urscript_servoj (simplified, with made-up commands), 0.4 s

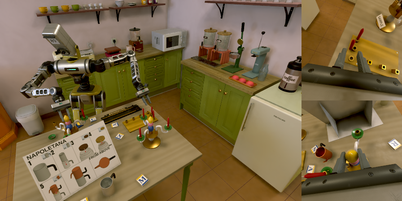R joints 75 11 -76 88 -137 66 46, 559 93 203, 61 39 -69, 54 -84 0, 32. L joints 76 123 -106 114 -141 30 66, 261 633 112, 53 45 -72, 64 -76 0, 30. Torso joints 418. Base. Camera 1444 684 914, -84 -2 -55, 0 100 -3
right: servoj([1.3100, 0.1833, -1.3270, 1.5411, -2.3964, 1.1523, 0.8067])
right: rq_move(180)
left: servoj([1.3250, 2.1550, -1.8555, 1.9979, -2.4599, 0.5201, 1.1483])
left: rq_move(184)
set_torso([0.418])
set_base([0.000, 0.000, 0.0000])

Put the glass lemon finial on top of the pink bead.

right: servoj([1.3113, 0.1803, -1.3307, 1.5378, -2.3974, 1.1564, 0.8053])
right: rq_move(132)
set_base([0.000, 0.000, 0.0003])
